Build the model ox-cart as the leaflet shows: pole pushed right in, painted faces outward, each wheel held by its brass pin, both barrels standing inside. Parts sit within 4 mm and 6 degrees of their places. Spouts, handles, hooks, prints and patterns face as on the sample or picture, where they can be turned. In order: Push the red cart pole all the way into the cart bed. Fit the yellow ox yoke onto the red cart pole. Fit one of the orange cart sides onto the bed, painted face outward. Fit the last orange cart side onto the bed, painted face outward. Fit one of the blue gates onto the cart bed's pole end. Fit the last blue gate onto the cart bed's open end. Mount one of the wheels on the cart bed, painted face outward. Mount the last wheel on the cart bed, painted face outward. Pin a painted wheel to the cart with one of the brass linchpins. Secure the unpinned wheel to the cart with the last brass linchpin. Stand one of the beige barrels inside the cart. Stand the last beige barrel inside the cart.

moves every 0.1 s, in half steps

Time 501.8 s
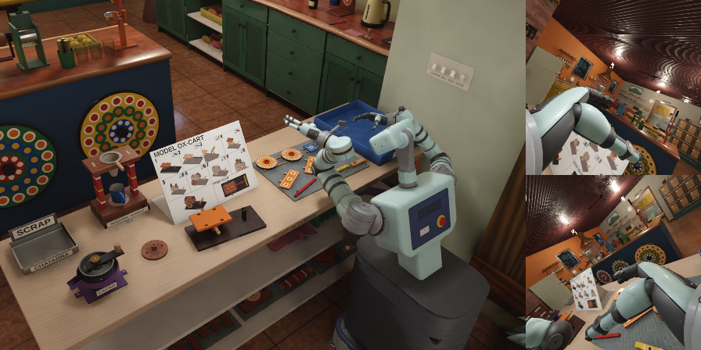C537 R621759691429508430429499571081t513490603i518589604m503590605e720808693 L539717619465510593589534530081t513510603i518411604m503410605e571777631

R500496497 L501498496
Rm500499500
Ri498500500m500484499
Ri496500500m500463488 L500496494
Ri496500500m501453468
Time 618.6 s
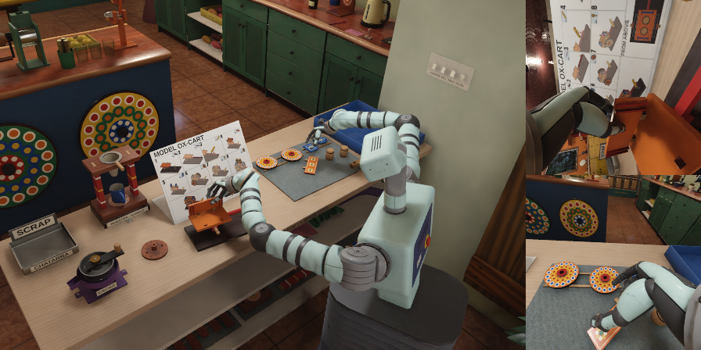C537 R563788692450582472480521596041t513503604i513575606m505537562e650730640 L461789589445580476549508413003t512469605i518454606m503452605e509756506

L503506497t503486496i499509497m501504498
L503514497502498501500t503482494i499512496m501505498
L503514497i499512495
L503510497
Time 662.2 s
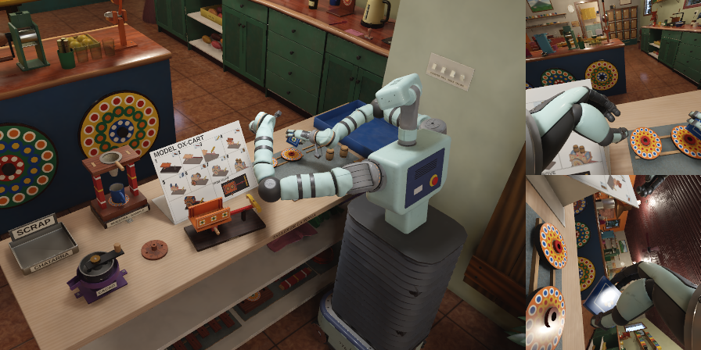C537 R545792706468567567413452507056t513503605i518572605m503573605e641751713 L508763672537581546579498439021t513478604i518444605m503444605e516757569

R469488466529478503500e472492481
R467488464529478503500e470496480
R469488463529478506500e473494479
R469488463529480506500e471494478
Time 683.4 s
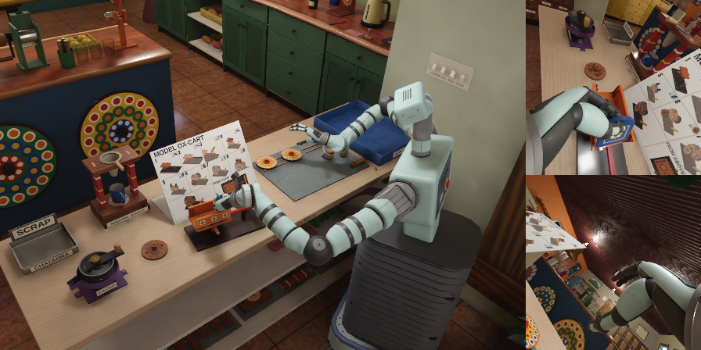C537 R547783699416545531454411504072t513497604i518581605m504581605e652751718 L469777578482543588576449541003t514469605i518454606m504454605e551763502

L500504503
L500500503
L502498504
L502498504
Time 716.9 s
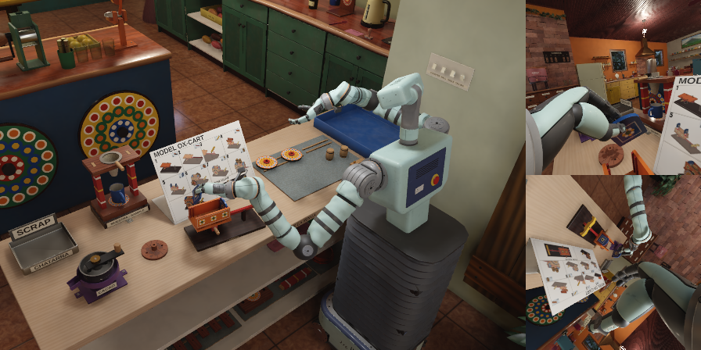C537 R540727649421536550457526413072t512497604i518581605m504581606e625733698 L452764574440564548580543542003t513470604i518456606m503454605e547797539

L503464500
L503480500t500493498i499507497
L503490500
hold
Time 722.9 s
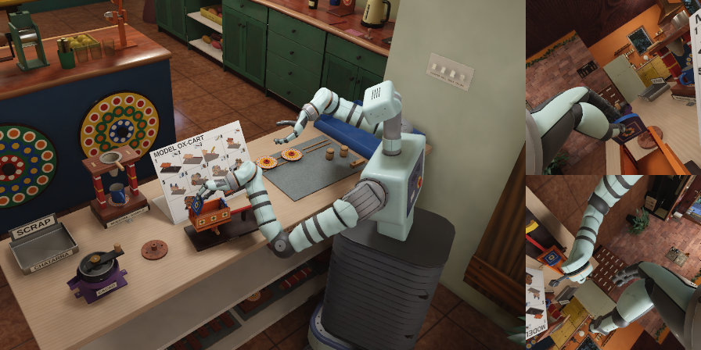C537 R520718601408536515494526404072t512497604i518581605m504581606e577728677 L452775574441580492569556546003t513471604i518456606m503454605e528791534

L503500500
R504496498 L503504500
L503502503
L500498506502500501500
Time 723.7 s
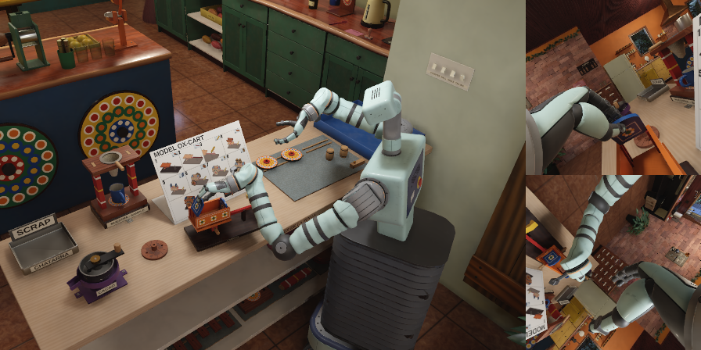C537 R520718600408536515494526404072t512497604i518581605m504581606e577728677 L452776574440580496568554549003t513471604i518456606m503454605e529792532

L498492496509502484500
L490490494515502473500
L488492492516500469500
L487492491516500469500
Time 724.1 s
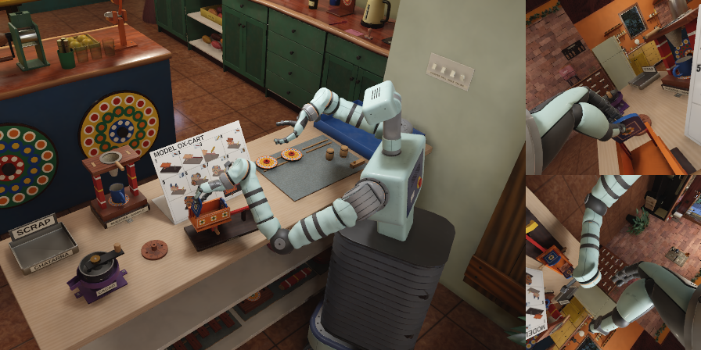C537 R520718600408536515494526404072t512497604i518581605m504581606e577728677 L450776573457590506578533553003t513471604i518456606m503454605e528791538

L485492490518500470500
L485494490518500470500e481470528
L487494491516500469500e481466526
L487494491515500473500
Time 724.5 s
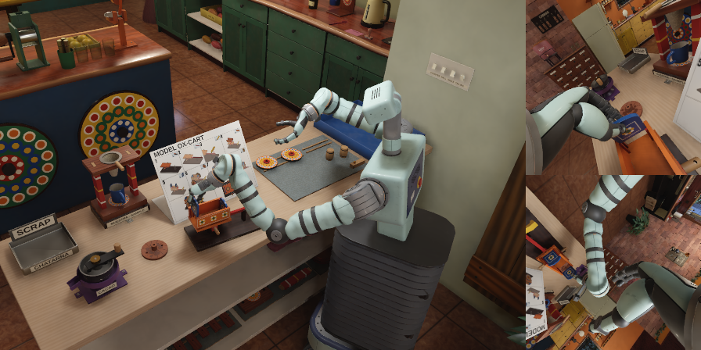C537 R520718600408536515494526404072t512497604i518581605m504581606e577728677 L447776571480596518583507556003t513471604i518456606m503454605e524785545

L494500495
L503504500499498502500
L504502501495498506500
hold
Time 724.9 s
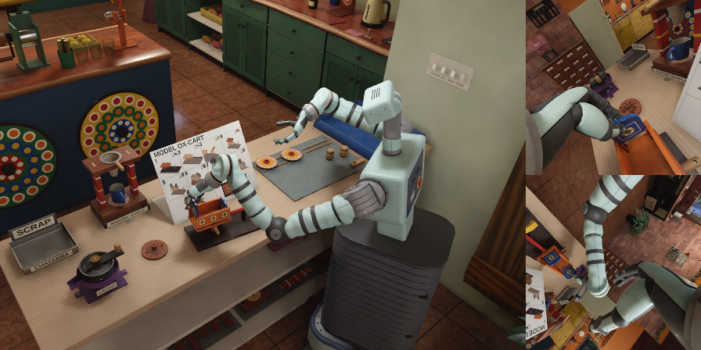C537 R520718600408536515494526404072t512497604i518581605m504581606e577728677 L446777571481596518582506557003t513471604i518456606m503454605e523784546

hold
hold
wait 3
L504494498
hold
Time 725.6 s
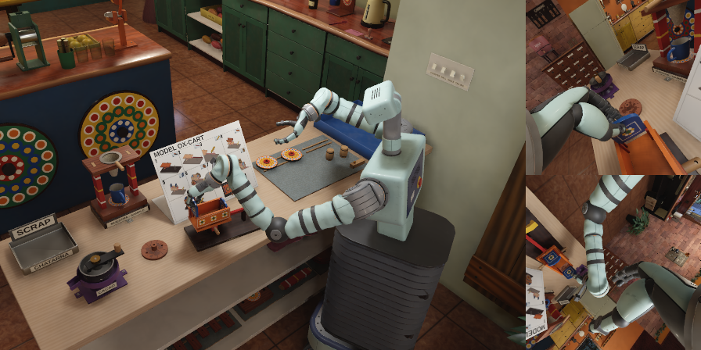C537 R520718600408536515494526404072t512497604i518581605m504581606e577728677 L446777570480596518582506557003t513471604i518456606m503454605e523784546

hold
hold
L504506501
L503516500501500498500
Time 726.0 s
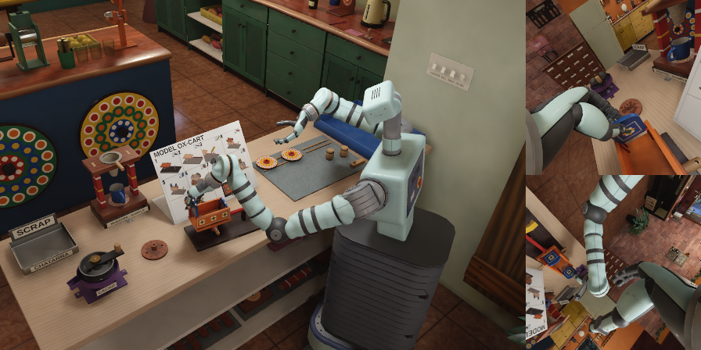C537 R520718600408536515494526404072t512497604i518581605m504581606e577728677 L446778570480596518582506557003t513471604i518456606m503454605e524784545

L503522500500500497500
L503524500
L503524500
L503522500498500499500
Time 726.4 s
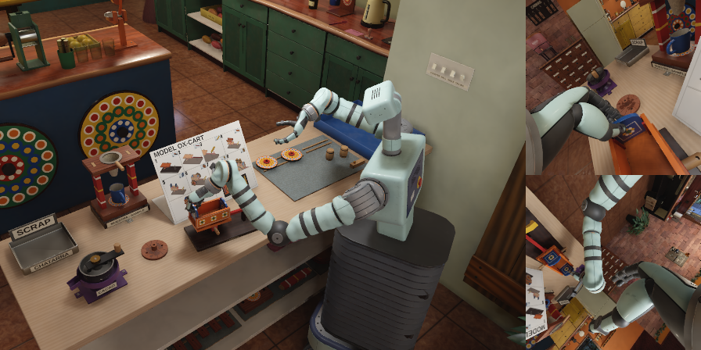C537 R520718600408536515494526404072t512497604i518581605m504581606e577728677 L446783570482597518582505557003t513471604i518456606m503454605e525787544

L504516501
L504508501
hold
L503498500
hold
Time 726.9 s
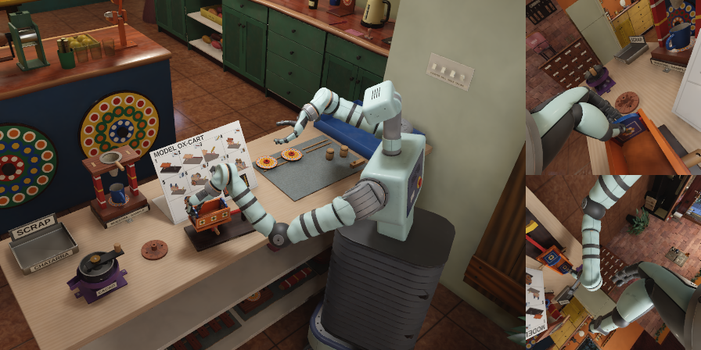C537 R520718600408536515494526404072t512497604i518581605m504581606e577728677 L446787570482597518582505557003t513471604i518456606m503454605e526788543

hold
Lt501494498i499505498
Lt500498500i500502500m500501500
Lt500501500i500499500m500499500
Lt500501500i500499500m500498500
Lt500502500i500498500m500497500
Lt500502500i500497500m500497500
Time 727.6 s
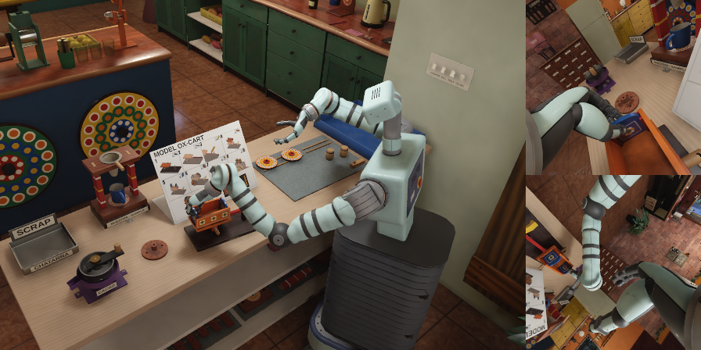C537 R520718600408536515494526404072t512497604i518581605m504581606e577728677 L446787570483597518582505557007t513473605i518455606m503453605e526788543

Lt500505500i500493500m500494500
Lt500504500i500492500
Lt500501500m500496500
hold
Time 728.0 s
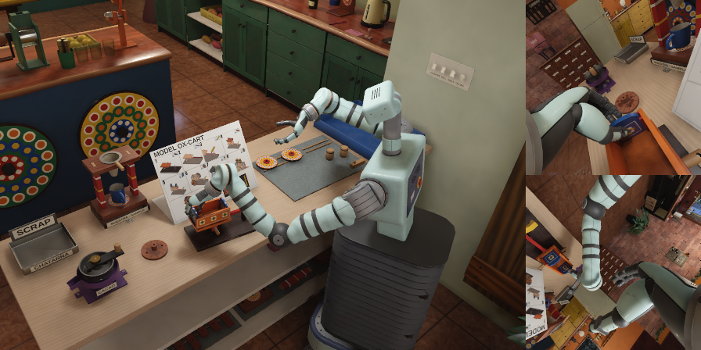C537 R520718600408536515494526404072t512497604i518581605m504581606e577728677 L446787570482597518582505557017t512477605i518447606m503447605e526788543

L504492501
L506482500
L507470498
L510464495
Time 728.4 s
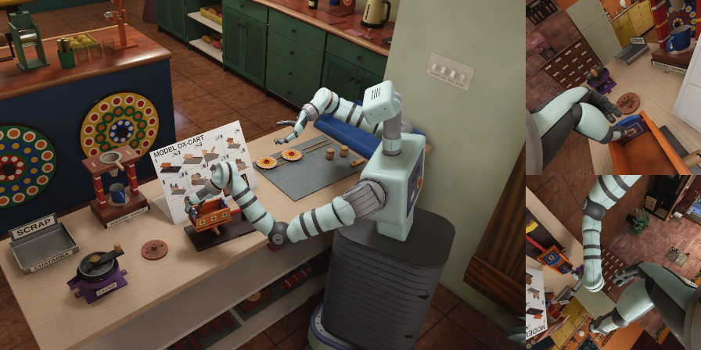C537 R520718600408536515494526404072t512497604i518581605m504581606e577728677 L447784570482597518582505557017t513476605i518446606m503446605e525787544

L510464495
L507472495
L505482497e493490499
L504490498e495492496
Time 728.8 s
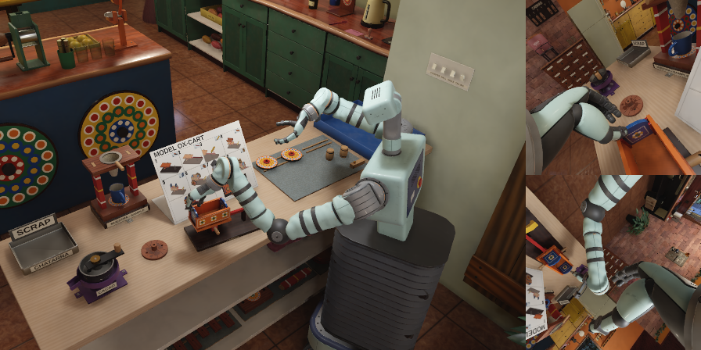C537 R520718600408536515494526404072t512497604i518581605m504581606e577728677 L448779569483597518582505557017t513476605i518446606m503446605e524785545

Le497496497
hold
hold
hold
Lt500503501i499495501m500503498
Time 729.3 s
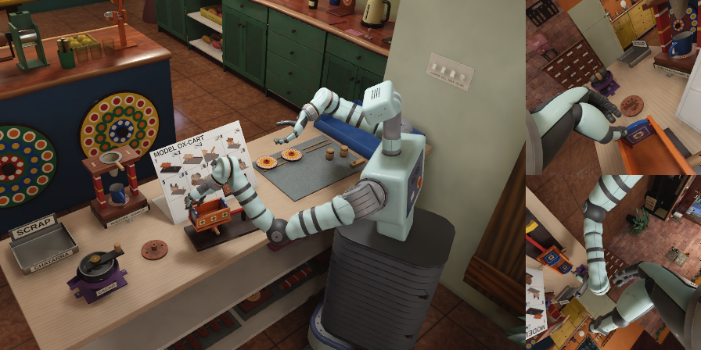C537 R520718600408536515494526404072t512497604i518581605m504581606e577728677 L448778569482597518582505557017t513476605i518446606m503446605e524785545

Lt500514502i498483502m501512488
Lt500526501i496472500m501517473
Lt500530498i496471497m501512466
Lt501523496m501505471
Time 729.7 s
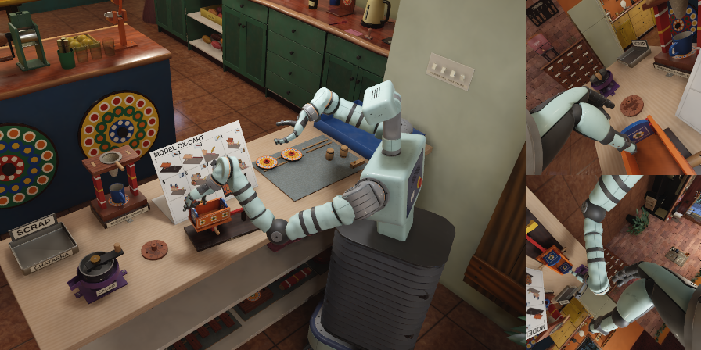C537 R520718600408536515494526404072t512497604i518581605m504581606e577728677 L448778569482597518582505557050t513502606i514416606m504463574e524785545

Lt500512497i498491497m501500485
Lm501500493
hold
hold
hold
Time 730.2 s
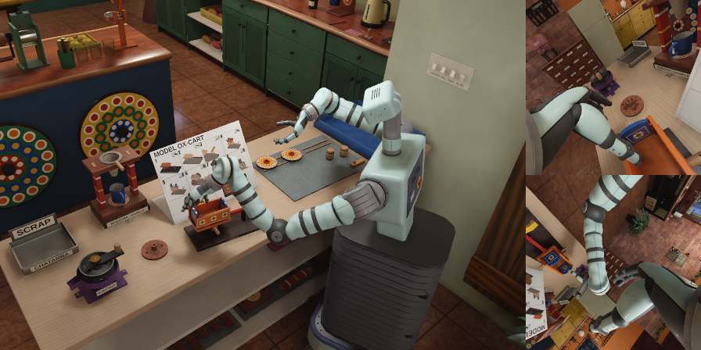C537 R520718600408536515494526404072t512497604i518581605m504581606e577728677 L448778569482597518582505557060t512510603i513412604m506463563e524785545

L503494503e491486471
Le484470442
Le483460430
Le483450430
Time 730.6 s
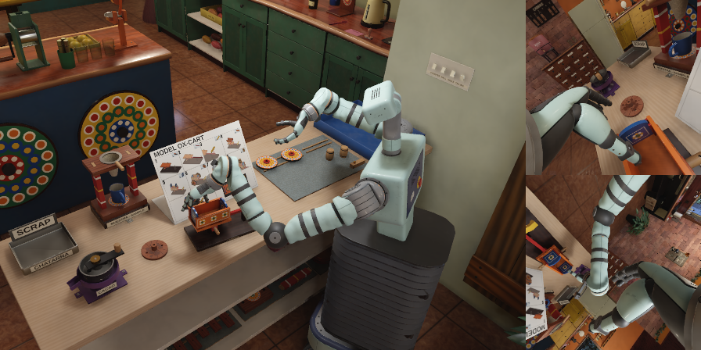C537 R520718600408536515494526404072t512497604i518581605m504581606e577728677 L448778569482597517582505557060t512510603i513412604m506463563e522780535

Le485442435
Le488438443
L504496498e493456462
Le498482487
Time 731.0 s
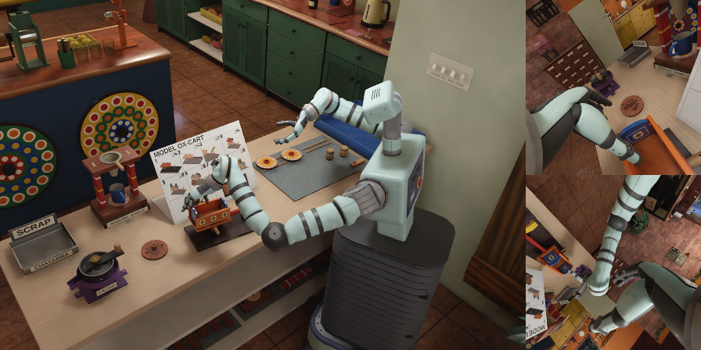C537 R520718600408536515494526404072t512497604i518581605m504581606e577728677 L448778569482597517582505557060t512510603i513412604m506463563e519769523

hold
hold
hold
R516484503 L513480500503504500500t500497501i500504501
R529470512 L527466502503508500500t500492501i500509498
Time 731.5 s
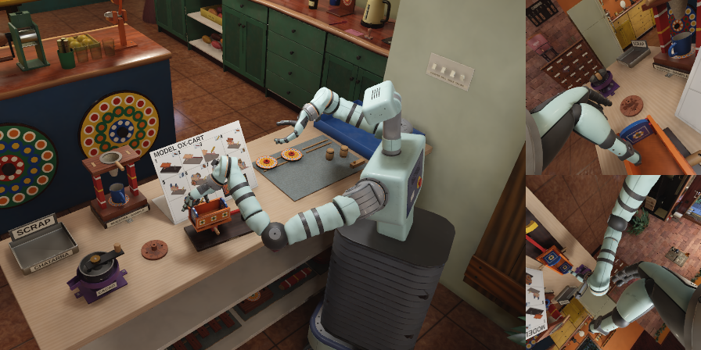C537 R521717601408536515494526404072t512497604i518581605m504581606e577727677 L448777569483597519583504556059t512510603i513414605m506463563e519768522

R544466538 L555458510506514500500t500489497i500512492
R552470565 L581456522508518499500t500488491i500510489
R549486587e541516572 L592462534508520499500t500489488i500509488
R545500599e546534576 L594470541510522498500t500490489i500508493
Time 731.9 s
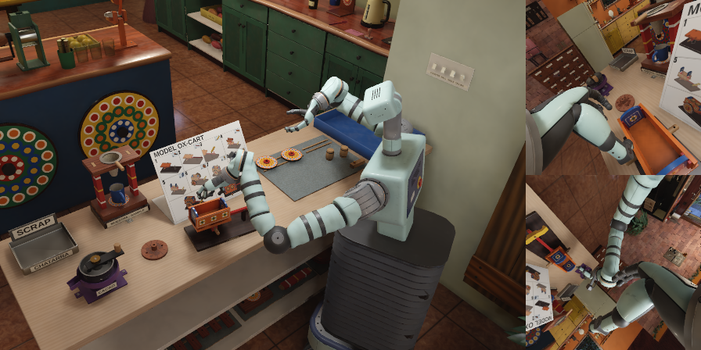C537 R531712613408535515494525403072t512497604i518581605m504581606e584725689 L464769573485596526589502545036t513495597i513429595m506463563e521767517

R538510601 L592480547510522498500t500496493i500503496
R533514599 L589486553510522498500t500497497i500502499
R535516598 L588490557510522498500t500497499i500501500
R534516595 L586496563510522498500t500499500i500503500e494482508
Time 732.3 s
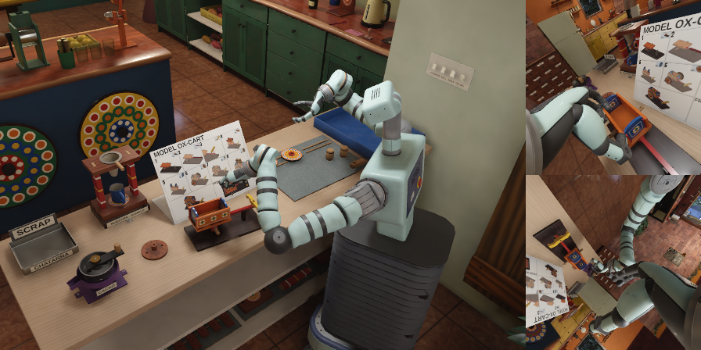C537 R538715635408536515494525403072t512497604i518581605m504581606e598734705 L483766585490593535596499530028t513489591i513434592m506463563e521765514

R528514579 L581500572511524496500t501497500i501505499m500500498
R520510559 L575504575511524496500t500499500i500501500m499500500
R511506536e522522514 L569510577510522498500t500499500i500499500
R506500518 L562514582510522498500m500500501
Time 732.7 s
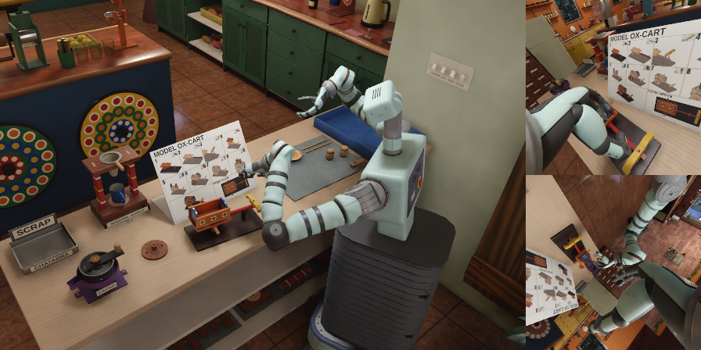C537 R543718648408536515494525403072t512497604i518581605m504581606e608740712 L498767599497591541599496515025t513487591i513437591m505463562e518764521

L556518585510524498500e496546573
R503498500 L552520587511522499500e503556579
L545522589511522499500e512558579
L540524592511522499500e519558577
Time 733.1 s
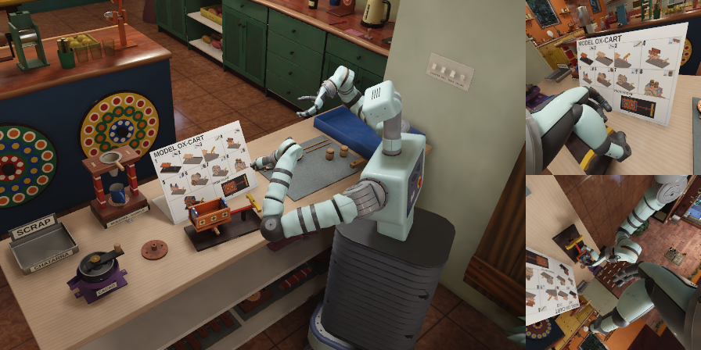C537 R543718649408536515494526404072t512497604i518581605m504581606e609741713 L511773621507587548600495495025t513487591i513435591m505463562e519774537

L531528593511520499500e524556573
L526532593510520501500
L520534593510520501500
L516536592511520499500
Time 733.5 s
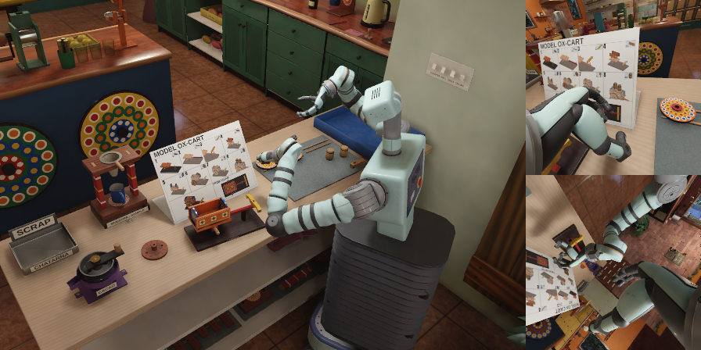C537 R543718650408536515494526404072t512497604i518581605m504581606e608741713 L517780643515584552598495479025t513487591i513435591m505463562e524784553

L509540592511520499500
L503540592510520501500
L499542591510518501500
L494546590510518501500
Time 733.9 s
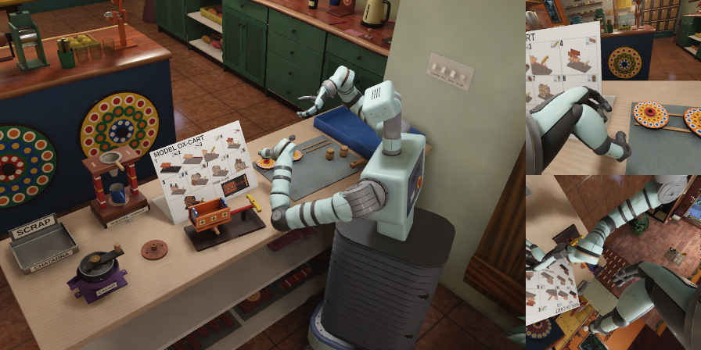C537 R543718649408536516494526404072t512497604i518581605m504581606e609741713 L519789661523581554594496466025t513487591i513435591m505463562e529787564

L490546589510518501500
L486548588510516501500
L482552582510514501500
L483552575508514499500
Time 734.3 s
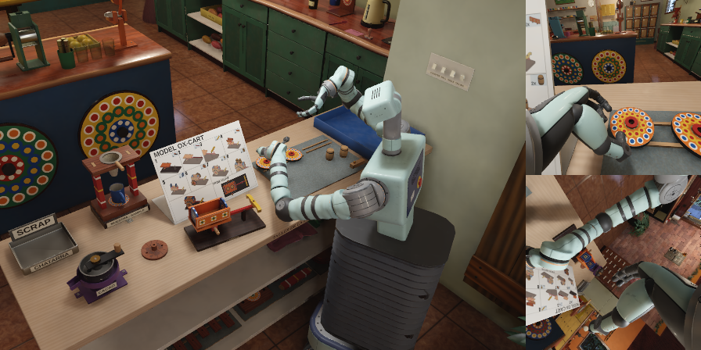C537 R543718650408536516494525404072t512497604i518581605m504581606e609741713 L516801684532577556588498452025t513487591i513435591m505463562e533785576

L486544556507510501500
L491534535506506502500
L496520517504504501500
L498510506
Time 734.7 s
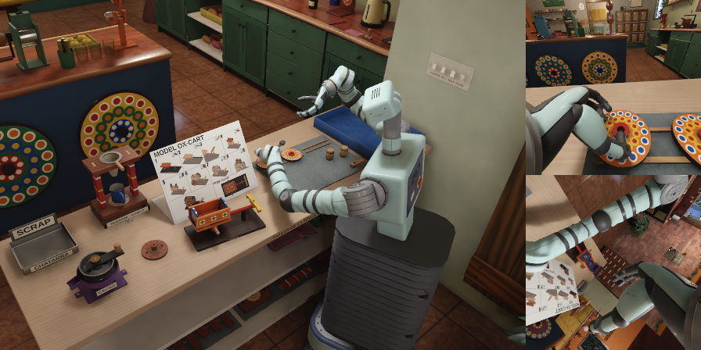C537 R543718650408536515494525403072t512497604i518581605m504581606e608741713 L515810694536575556584500446025t513487591i513435591m505463562e537782584

hold
hold
hold
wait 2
R500496494 L500498494
